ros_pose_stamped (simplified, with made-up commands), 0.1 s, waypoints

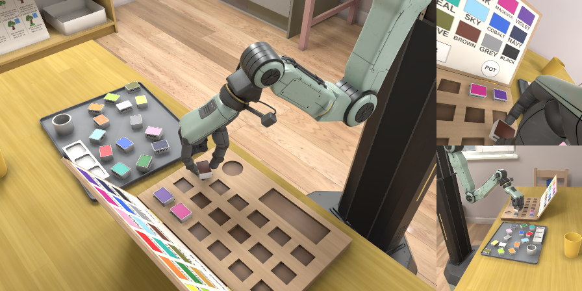R 578 -17 943, 1 -1 -100, 96 -28 1, 13, tips 20 33 149, 21 78 150, 9 53 78, -13 51 69. Base. Camera 865 564 1607, -36 -64 -68, -87 49 0
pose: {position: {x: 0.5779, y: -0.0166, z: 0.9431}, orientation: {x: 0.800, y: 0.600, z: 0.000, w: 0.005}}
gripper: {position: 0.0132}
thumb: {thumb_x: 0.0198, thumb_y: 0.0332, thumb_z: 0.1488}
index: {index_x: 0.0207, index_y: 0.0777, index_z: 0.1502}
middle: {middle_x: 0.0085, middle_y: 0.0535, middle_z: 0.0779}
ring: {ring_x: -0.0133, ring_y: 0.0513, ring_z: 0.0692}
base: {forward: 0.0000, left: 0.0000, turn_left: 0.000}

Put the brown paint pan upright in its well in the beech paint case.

pose: {position: {x: 0.5631, y: 0.0150, z: 0.9435}, orientation: {x: 0.750, y: 0.661, z: -0.002, w: 0.001}}
gripper: {position: 0.0000}
thumb: {thumb_x: 0.0197, thumb_y: 0.0380, thumb_z: 0.1478}
index: {index_x: 0.0214, index_y: 0.0721, index_z: 0.1490}
middle: {middle_x: 0.0085, middle_y: 0.0526, middle_z: 0.0784}
ring: {ring_x: -0.0133, ring_y: 0.0514, ring_z: 0.0693}
